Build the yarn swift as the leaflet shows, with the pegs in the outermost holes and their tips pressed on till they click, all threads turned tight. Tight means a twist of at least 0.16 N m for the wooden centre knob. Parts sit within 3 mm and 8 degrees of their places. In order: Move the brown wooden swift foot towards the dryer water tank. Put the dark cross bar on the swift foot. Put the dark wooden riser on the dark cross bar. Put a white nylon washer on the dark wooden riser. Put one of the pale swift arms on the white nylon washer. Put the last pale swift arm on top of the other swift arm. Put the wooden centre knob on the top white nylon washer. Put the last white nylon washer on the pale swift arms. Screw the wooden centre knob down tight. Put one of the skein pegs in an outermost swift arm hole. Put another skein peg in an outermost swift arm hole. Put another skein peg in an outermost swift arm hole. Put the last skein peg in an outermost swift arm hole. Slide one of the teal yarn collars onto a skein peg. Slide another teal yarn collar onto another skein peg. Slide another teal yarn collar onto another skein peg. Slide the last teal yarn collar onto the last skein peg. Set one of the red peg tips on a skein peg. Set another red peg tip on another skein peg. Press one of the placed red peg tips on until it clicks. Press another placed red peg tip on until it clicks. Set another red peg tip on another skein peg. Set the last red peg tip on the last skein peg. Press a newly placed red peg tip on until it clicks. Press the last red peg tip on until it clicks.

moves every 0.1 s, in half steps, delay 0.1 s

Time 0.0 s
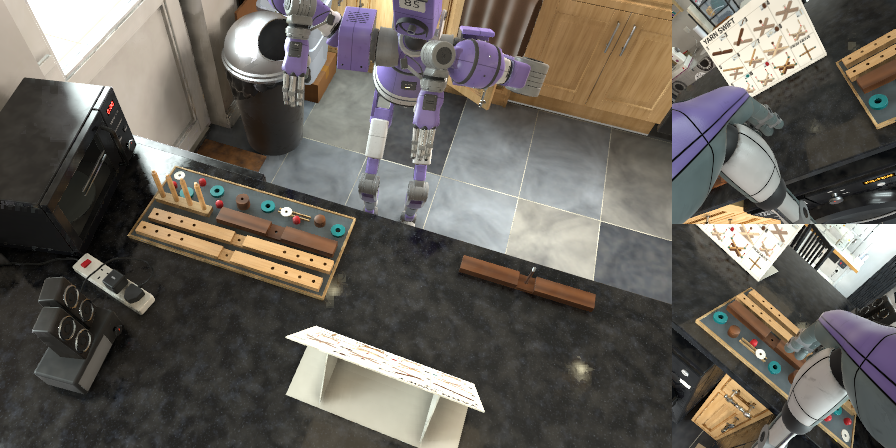C555 R478764546500600500483500401096t515488623i521606624m504606625r487607622e457739637 L557771506500600500517500599096t515512623i521394624m504394625r487393622e630750545

hold
R500494500 L500494500e495506494
R501482502e497488500 L500480503e489510485
R500466503e496474501 L500464503e486506483
R500452503498500501500e498462501 L501452502497500500500e482496486
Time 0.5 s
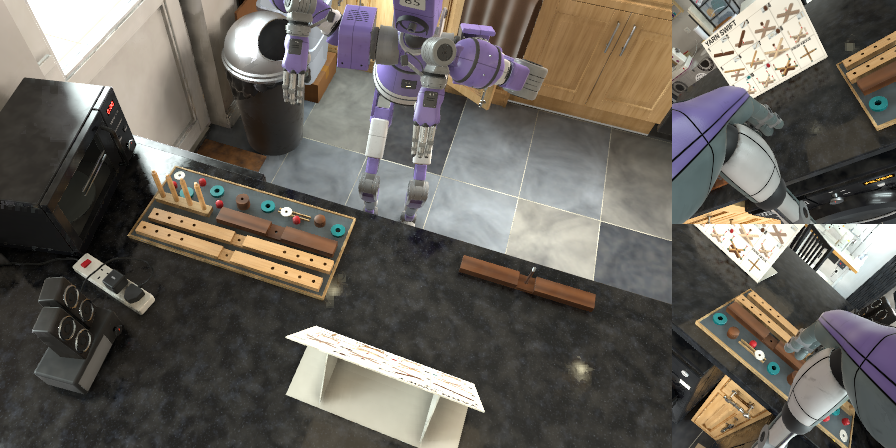C555 R478761546500600500483500401096t515488623i521606624m504606625r487607622e457738637 L557768507500600500517500599096t515512623i521394624m504394625r487393622e629751543

R501442502e503454500 L501442502e477486489
R501450502e504454502 L500450500e481480494
R500458500e502456503 L500458500e486478498
R500458500499500498500e501456504 L500460500e487478499
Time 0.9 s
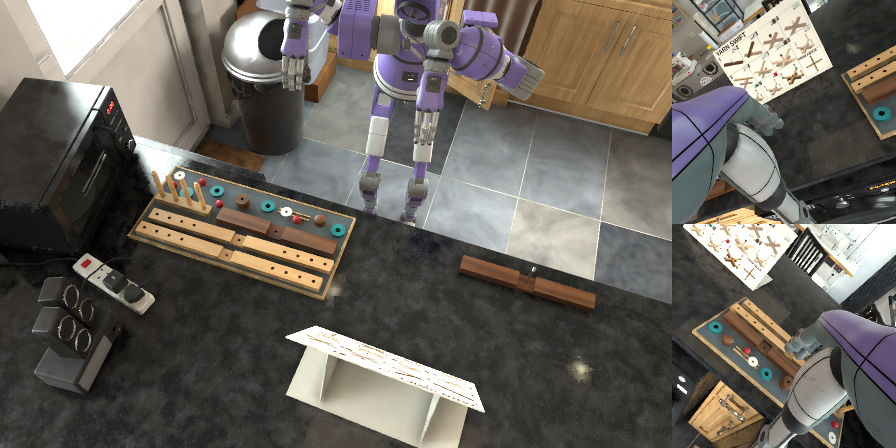C555 R478750546499600499483499401096t515488623i521606624m504606625r487607622e457729637 L557757507500600499517501599096t515512623i521394624m504394625r487393622e625749541

R500458500e502454506 L500458500e487478499
R500462500e502454503 L500464500e486482501
R499470498e501456502 L499472498e486488501
R499486496503500500500e498462501 L499488496503500500500e487500499
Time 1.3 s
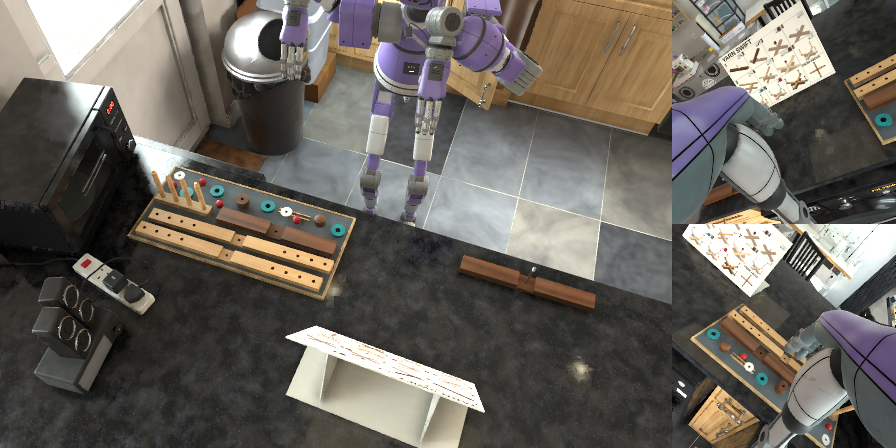C555 R478740546500600499483499401096t515488623i521606624m504606625r487607622e457718638 L557748507500600499517501599096t515512623i521394624m504394625r487393622e622744541

R498502494 L498502494e488512497
L499506496e492514496
Le496506498
hold
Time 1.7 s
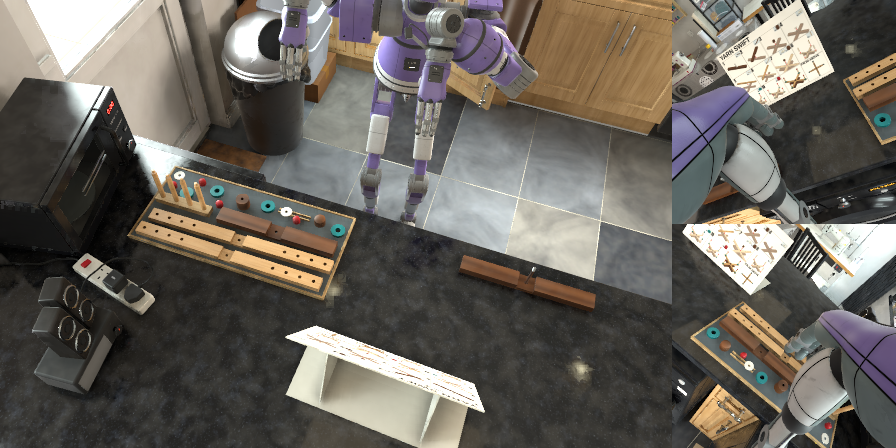C555 R478740545500600501483501401096t515488623i521606624m504606625r487607622e457714637 L557748506500600501517499599096t515512623i521394624m504394625r487393622e620746540

hold
hold
R503500500499502496500
R508500501497504490500
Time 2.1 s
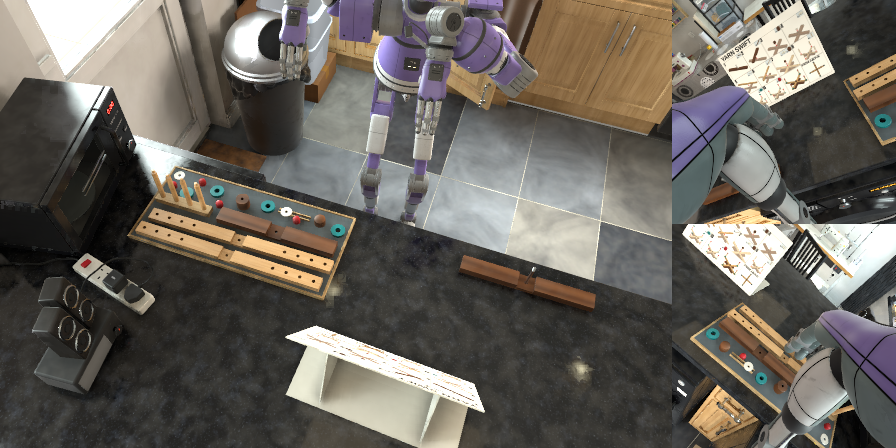C555 R478740546500600500483500401096t515488623i521606624m504606625r487607622e457714637 L557748506500600500517500599096t515512623i521394624m504394625r487393622e620745540

R516502501496506481500
R522502499496508471500e494508509
R527500500496512461500e494510512
R534496500495516452500e491516514
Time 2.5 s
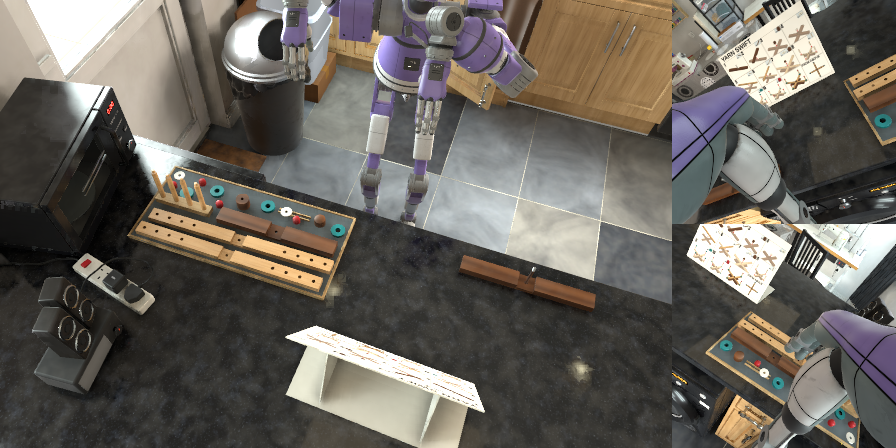C555 R481741546514599498479501402096t515488623i521606624m504606625r487607622e456715639 L557747506500600500517500599096t515512623i521394624m504394625r487393622e620745540

R540492501496518444500e488522514
R543486501498520432500e485526516
R544478500502524424500e482530516
R543468498505526415500e482534516
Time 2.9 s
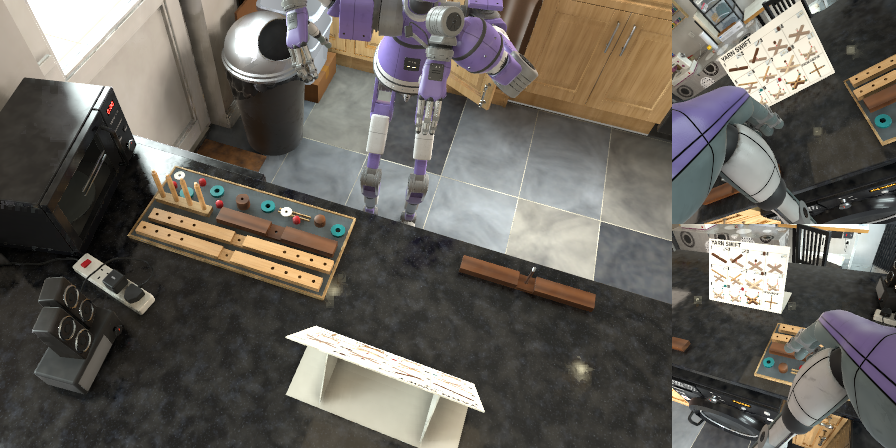C555 R493737545560580490467513407096t515488623i521606624m504606625r487607622e453720642 L557747506500600500517500599096t515512623i521394624m504394625r487393622e620745540

R538458497509526407500e482538516
R530446498517528397500e481542514
R519438496522528390500e479544512
R505436494529524383500e480548510
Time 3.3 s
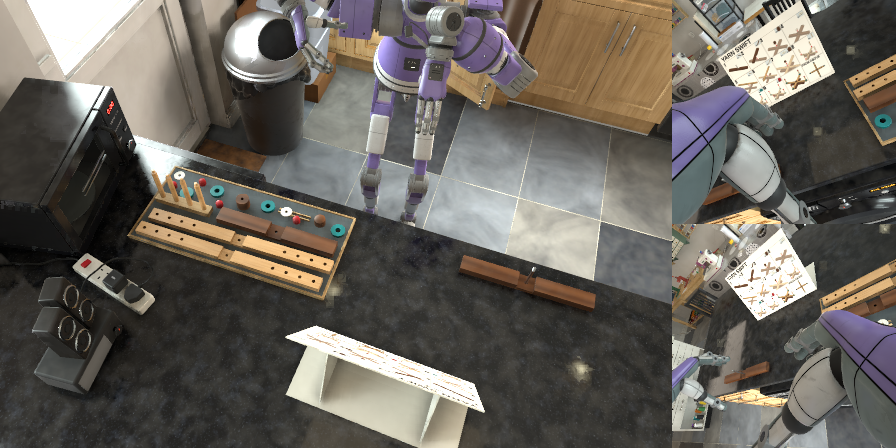C555 R502727544593530480468542415096t515488623i521606624m504606625r487607622e449728645 L557747506500600500517500599096t515512623i521394624m504394625r487393622e620745540

R489436491537520377500e479552505
R472444485545516371500e481554501
R458454479553510365500e482556498
R448474473561502359500e483558490
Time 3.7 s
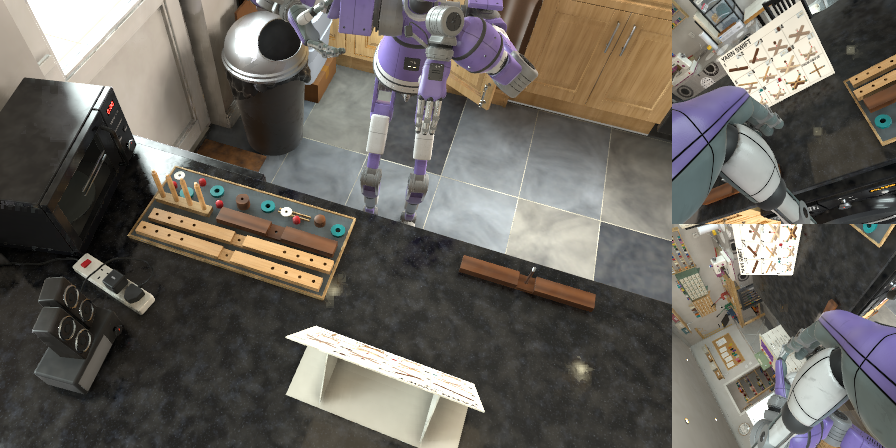C555 R499710542579453461513575436096t515488623i521606624m504606625r487607622e445739647 L557747506500600500517500599096t515512623i521394624m504394625r487393622e620745540

R447494467567496358500
R449522460572488357500
R461546456578480355500
R482566454580476361500
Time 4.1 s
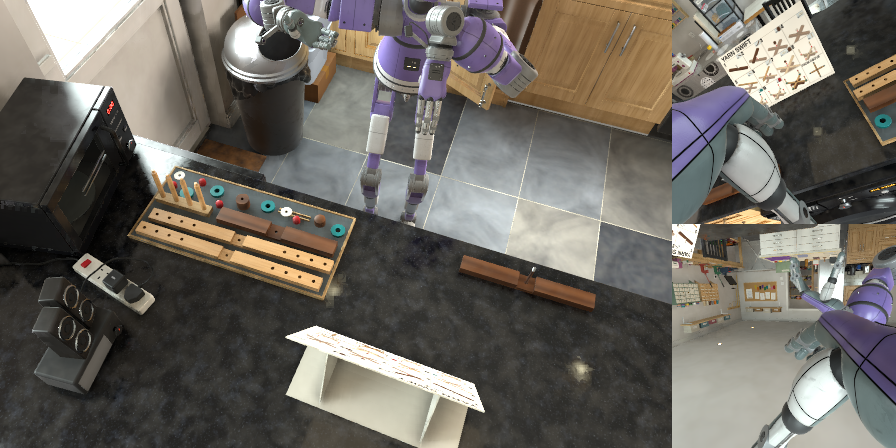C555 R484709531501437422592530477096t515488623i521606624m504606625r487607622e442751644 L557747506500600500517500599096t515512623i521394624m504394625r487393622e620745540

R504584455585472362500
R528598460589470367500e494550457
R550608466596472369500e497540455
R566606479601478380500e499530454
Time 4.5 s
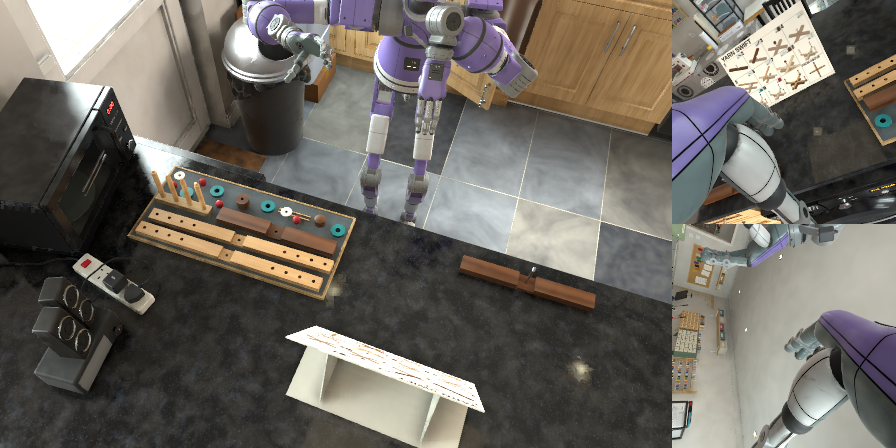C555 R486732521491512401579441486096t515488623i521606624m504606625r487607622e440763636 L557747506500600500517500599096t515512623i521394624m504394625r487393622e620745540

R562594490597488405500e502516452
R543574498583500440500e503504453
R517554503568508468500e501494464
R495538506554514486500e503484470
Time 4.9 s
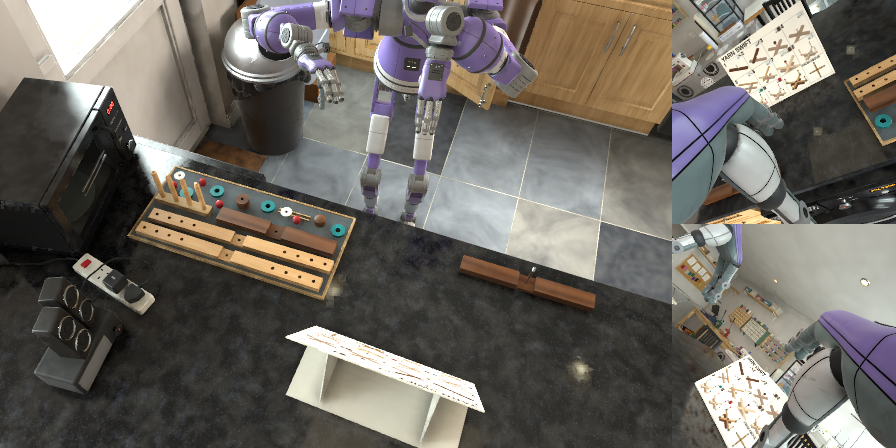C555 R499753520521569431537429440096t515488623i521606624m504606625r487607622e440767625 L557747506500600500517500599096t515512623i521394624m504394625r487393622e620745540

R481526508546518496500e502478476
R477522512543518501500e502478479
R477516516540518504500e501472484
R476512522535518504500e504474482
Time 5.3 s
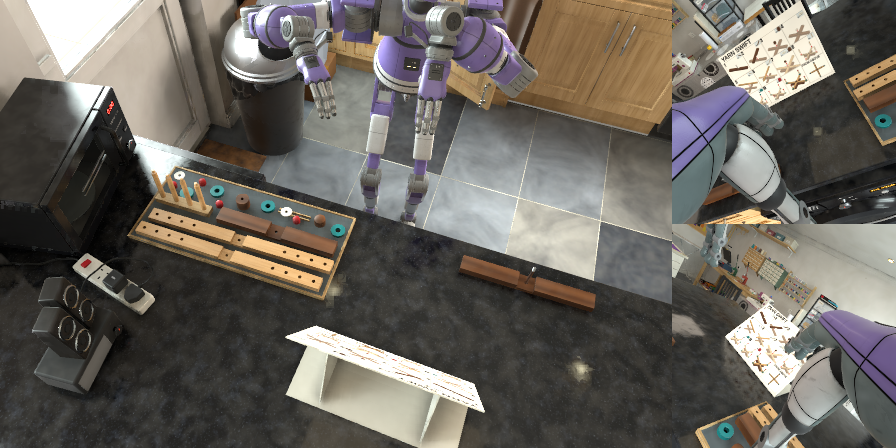C555 R495760524517589457525454415096t515488623i521606624m504606625r487607622e441763620 L557747506500600500517500599096t515512623i521394624m504394625r487393622e620745540

R478506524532516507500e502478486
R477504526532516507500e502476489
R478500528527516507500e503474490
R483500527525514507500e501480494
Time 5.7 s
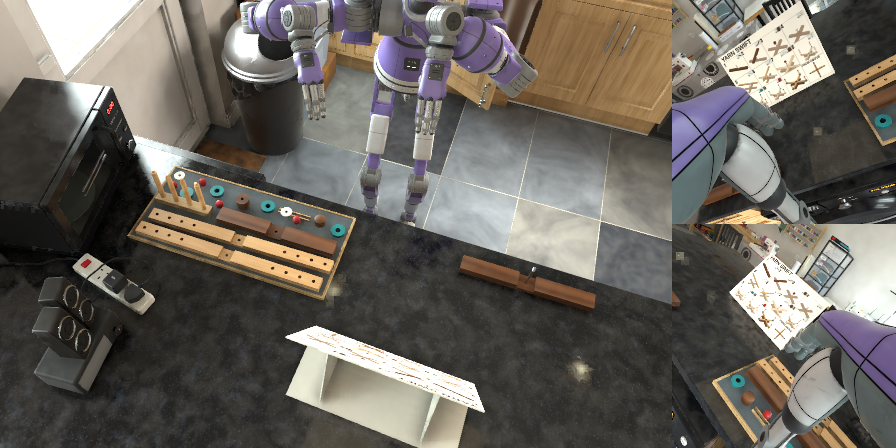C555 R489762530508597478515477404096t515488623i521606624m504606625r487607622e442758617 L557747506500600500517500599096t515512623i521394624m504394625r487393622e620745540

R483498527522512506500e503480493
R483496524518512504500e501480494
R486496522516510505500e501484494
R490496520514508505500e501486494
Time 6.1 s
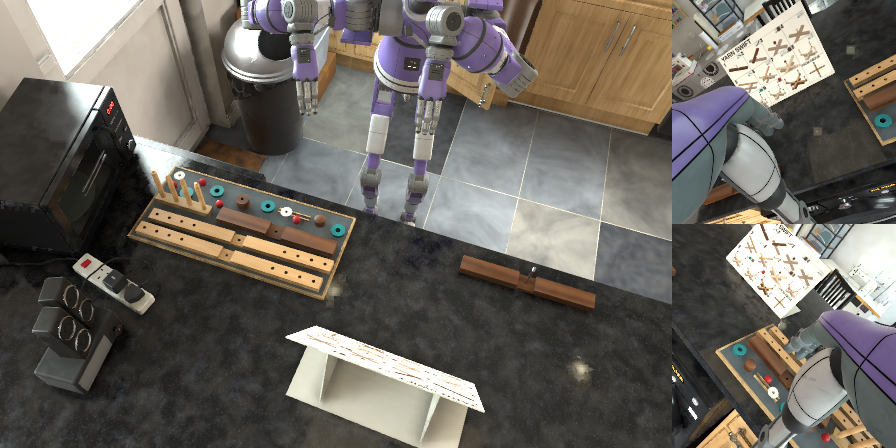C555 R486762536503600491507491401096t515488623i521606624m504606625r487607622e442753616 L557747506500600500517500599096t515512623i521394624m504394625r487393622e620745540

R491496514511508505500e502486499 L500500500e503498500
R493498510507506503500 Le499504498
R496498508504502502500
R498496504
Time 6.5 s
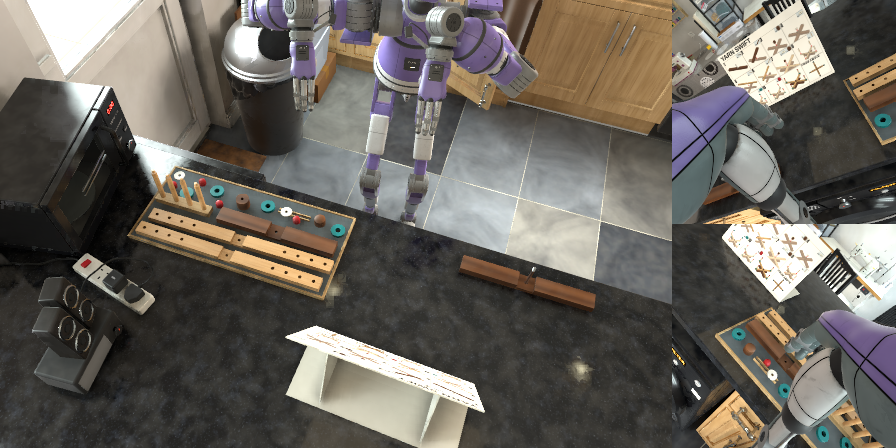C555 R483761540500600499501499400096t515488623i521606624m504606625r487607622e443751616 L557748506500600500517500599096t515512623i521394624m504394625r487393622e620745540

hold
hold
hold
B505499502
B516497507
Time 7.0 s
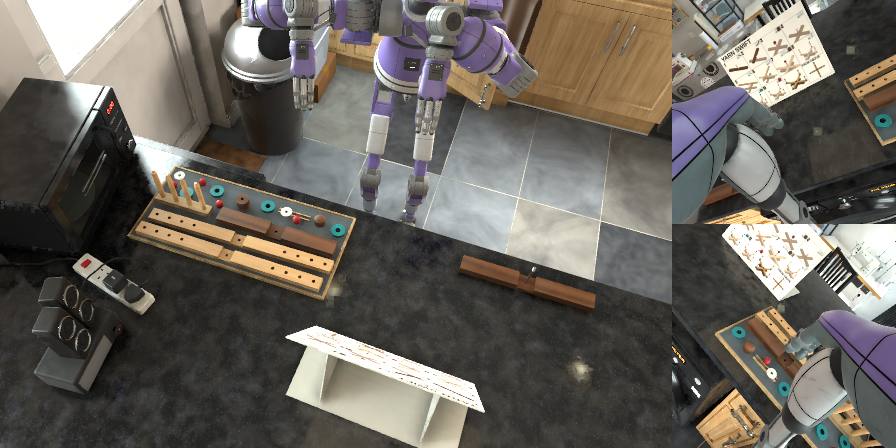C555 R483761540500600500501500400096t515488623i521606624m504606625r487607622e443750615 L557747506500600500517500599096t515512623i521394624m504394625r487393622e620745540

B530495513
R496506488502500499500 B542493518
B552492522
B557492524
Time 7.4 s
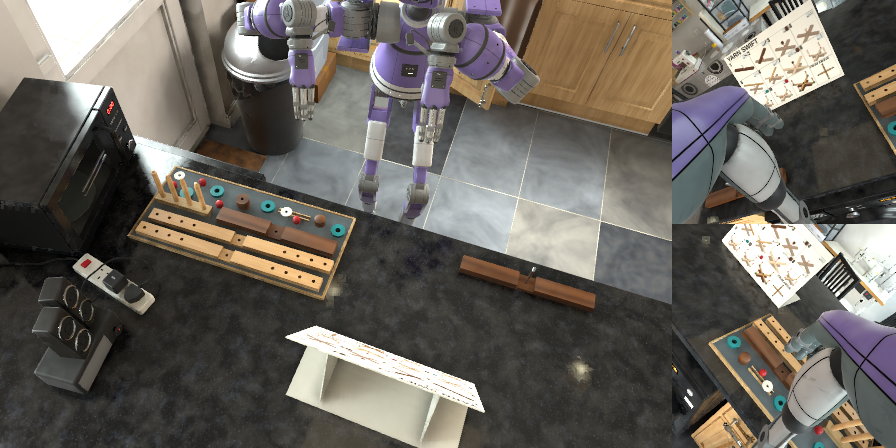C555 R483760526500600499505500400096t515488623i521606624m504606625r487607622e440751600 L558747496500600500513500599096t515512623i521394624m504394625r487393622e619745531

B559491526
B559491526
B556491525
R500500500 B549492521
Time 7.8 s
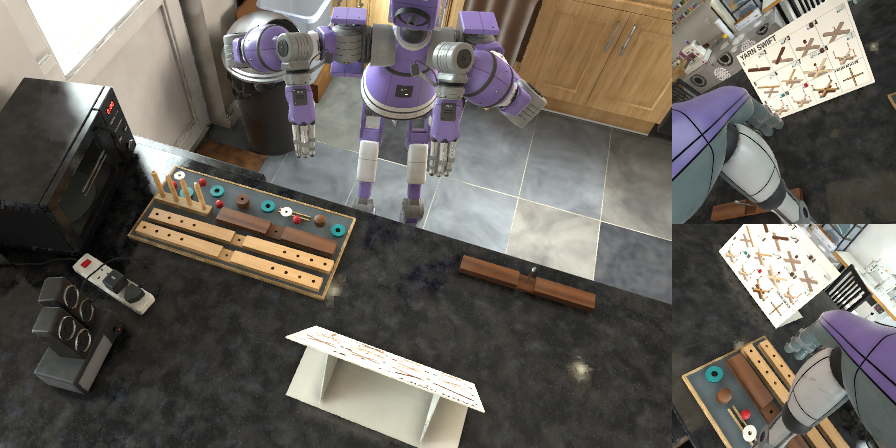C555 R484761495500600500512500401096t515488623i521606624m504606625r487607622e435751565 L561747470500600500506500600096t515512623i521394624m504394625r487393622e620745510

B539494517
B528496512
B514498507
hold
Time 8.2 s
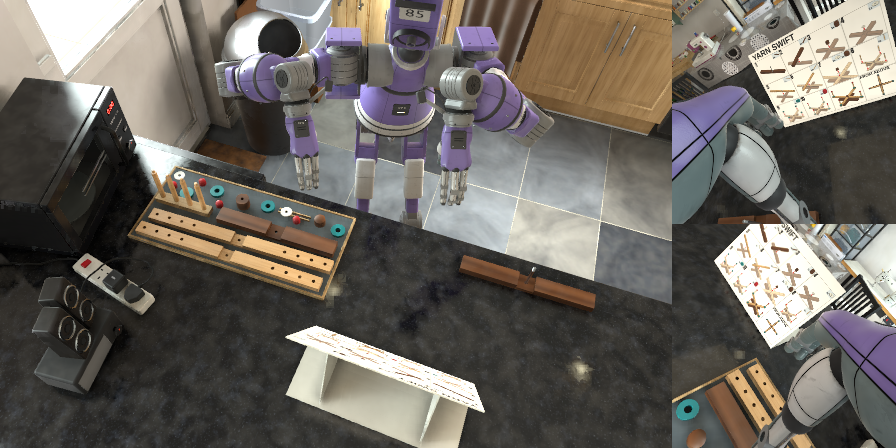C555 R486761472500600500518500402096t515488623i521606624m504606625r487607622e434750540 L564748451500600500500500600096t515512623i521394624m504394625r487393622e621745496

hold
hold
hold
hold
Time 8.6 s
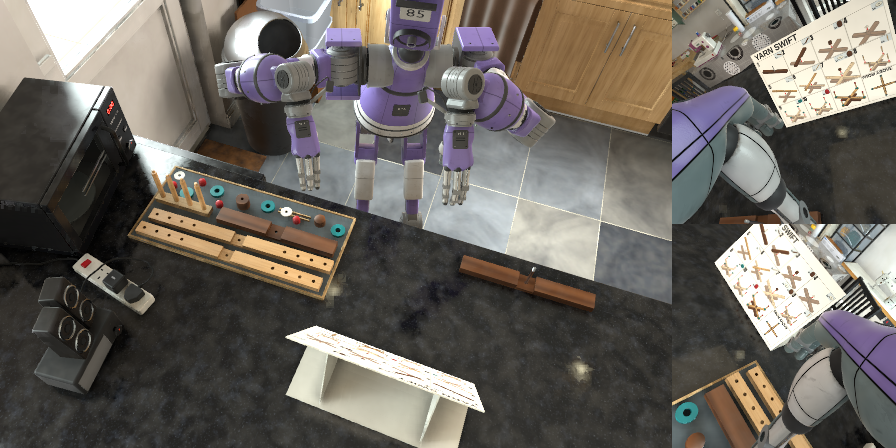C555 R487760472500600500518500402096t515488623i521606624m504606625r487607622e434750539 L565747452500600500500500600096t515512623i521394624m504394625r487393622e621745496

hold
hold
hold
hold
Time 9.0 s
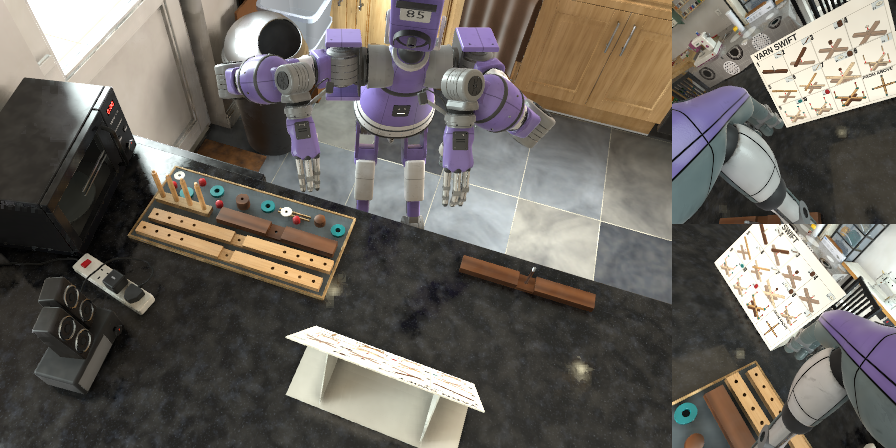C555 R487761472500600500518500402096t515488623i521606624m504606625r487607622e434751539 L565747451500600500500500600096t515512623i521394624m504394625r487393622e621745495

hold
L510510497500502500500t500495501i500505501m500506500r500506500e515500504
L525524494t500489501i500511501m500511500r500511500e540504511
L545542487500506500500t500489501i500512501m500512500r500512500e564504520
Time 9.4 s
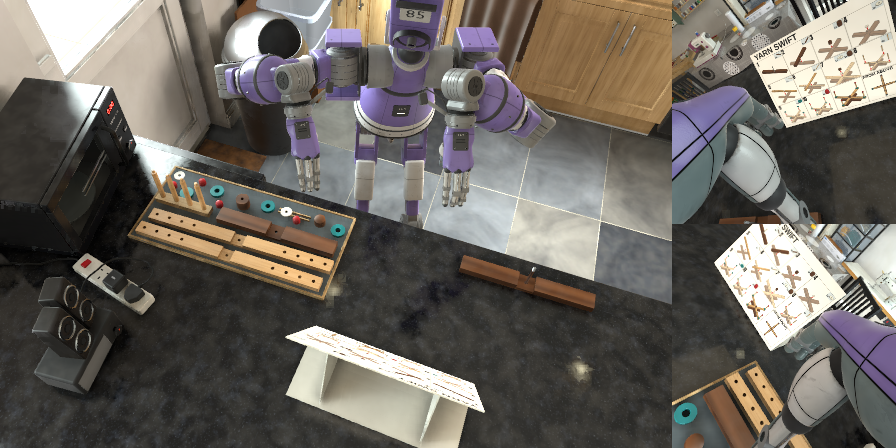C555 R487761472500600500518500402096t515488623i521606624m504606625r487607622e434750539 L566748451500600500500500600096t515511623i521396625m504395625r488394622e623745496

L560558481500508500500t500488500i500512500m500512500r500512500e580512529
L569566480500508500500t500488500i500511500m500512500r500512500e583526534
L572574480501510502500t500490501i500505500m500503500r500506500
L574572479501510502500t500498500m500501500r500501500
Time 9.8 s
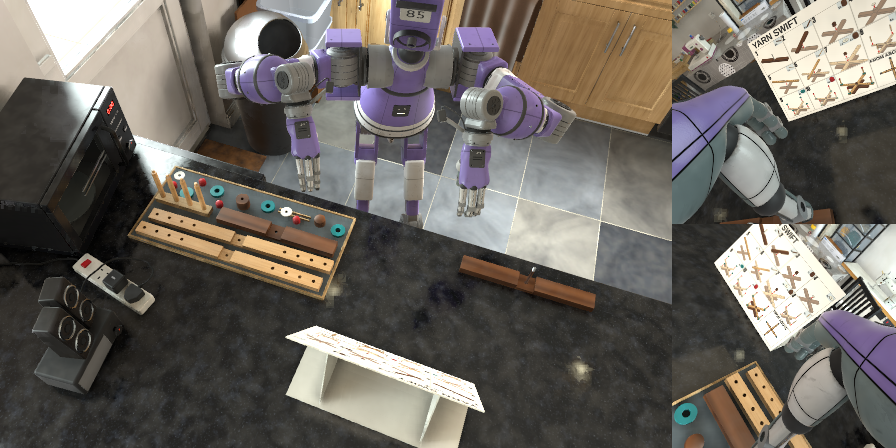C555 R487761472500600500518500402096t515488623i521606624m504606625r487607622e434751539 L578760447500600500505500600070t515496624i521412626m504411625r488410622e638748501

L575572478500510500500t500498500i500501500m500501500r500502500
L571570478500510500500t501484498i500510499m500507499
L571572478500508500500t499500500i500501500m500502500r500502500
L574572479500508500500t500495500i500503500m500503500r500501500
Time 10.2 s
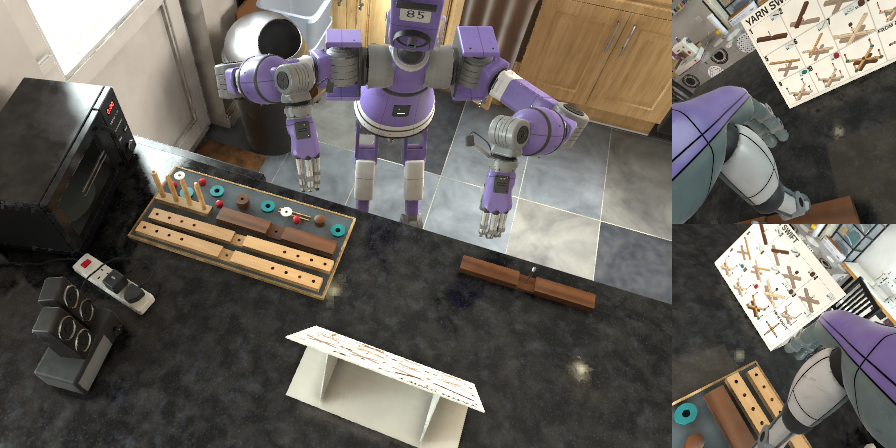C555 R487761472500600500518500402096t515488623i521606624m504606625r487607622e434751539 L594776443500600500513500599058t515489625i521416625m504414625r488414622e651760509

L574572479500510500500t499508500i500496500m500499500
L574572479500510500500
L574572479500508500500
L574572479498508501500
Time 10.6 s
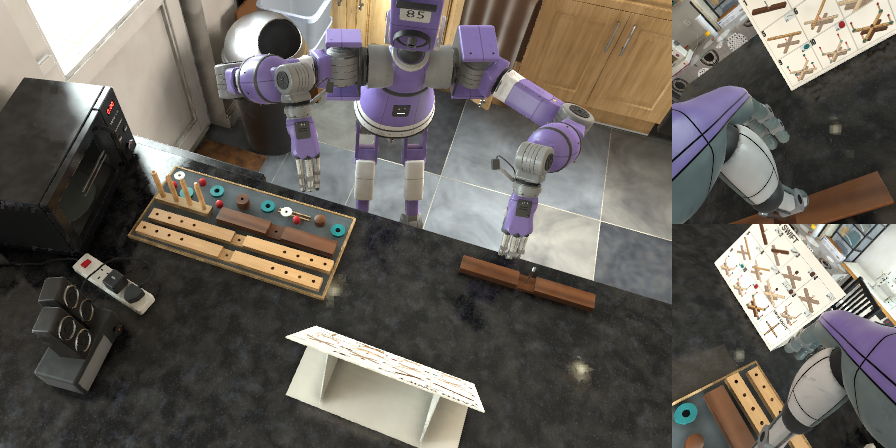C555 R487761472500600500518500402096t515488623i521606624m504606625r487607622e434751539 L610792438500600501520499598058t515489624i521416625m504416625r488415622e660768517

L574572479497508500500
L575572478499510498500
L572572477500510500500
L569570480500508500500
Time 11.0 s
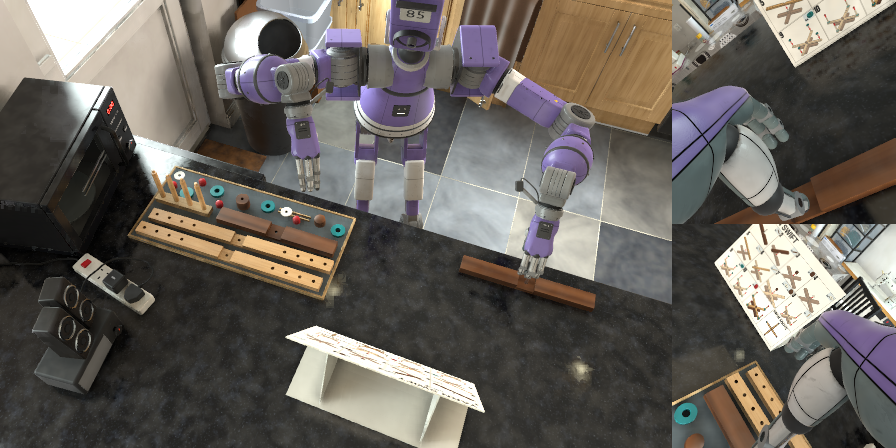C555 R487761472500600500518500402096t515488623i521606624m504606625r487607622e434751539 L624806434500600500526500597060t515491624i521415625m504415625r488415622e664774523

L563564482500508500500
L549548486
L530532491499504498500
L514514495
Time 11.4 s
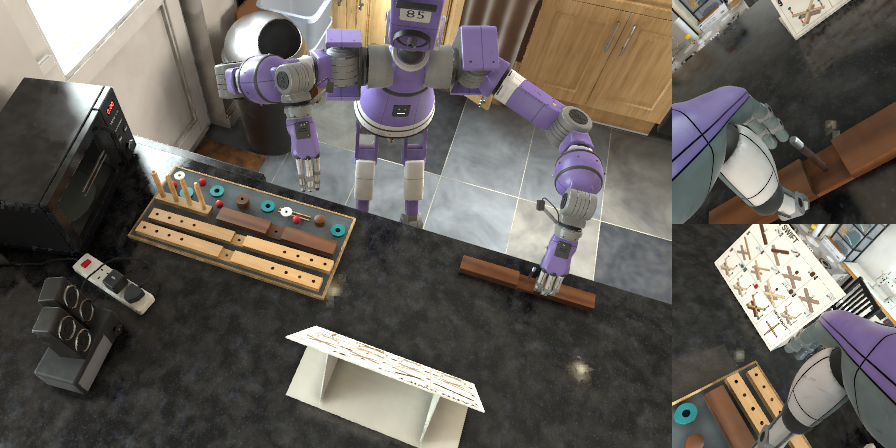C555 R487761472500600500518500402096t515488623i521606624m504606625r487607622e434751539 L640821430500600501533500595060t515491624i521415625m504415625r488415622e664779524

L504504499
hold
hold
L500520500
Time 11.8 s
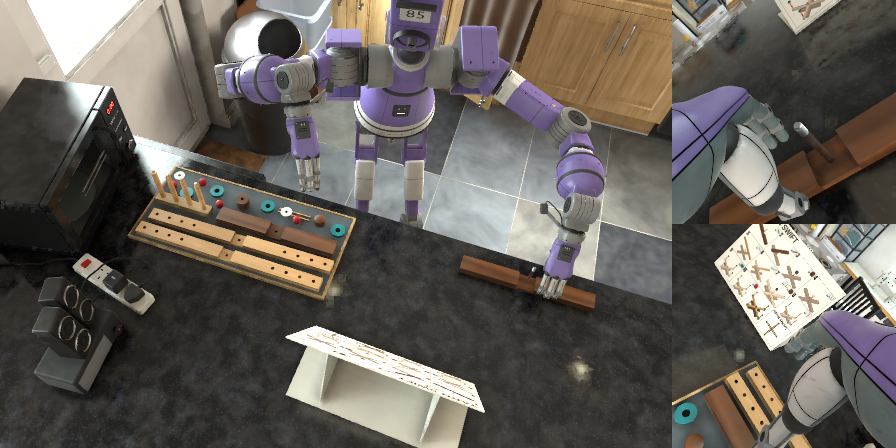C555 R487761472500600500518500402096t515488623i521606624m504606625r487607622e434751539 L642823429500600500534500594060t515491624i521415625m504415625r488415622e664779524

L502538499
L502540499
L500532500
L500518500
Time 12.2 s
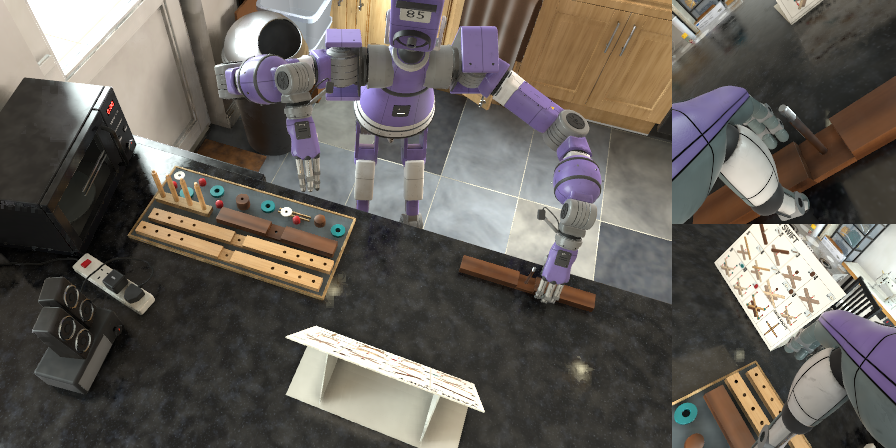C555 R487761472500600500518500402096t515488623i521606624m504606625r487607622e434751539 L642830429500600500534500594060t515491624i521415625m504415625r488415622e663782524

L500506500
hold
Lt500496500i500503500m500503500r500503500
Lt500494500i500505500m500505500r500505500
Li500505500r500505500
